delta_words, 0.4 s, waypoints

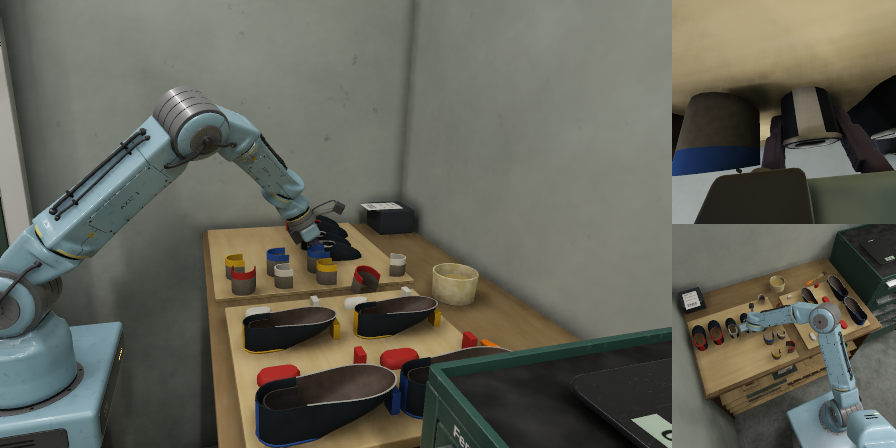R -23 384 1064, 48 87 14, -29 1 96, 46. Camera 416, 1 28 96, 100 -3 0

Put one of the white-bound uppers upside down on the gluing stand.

R up 18 tipaway 1 cw 1 close 2
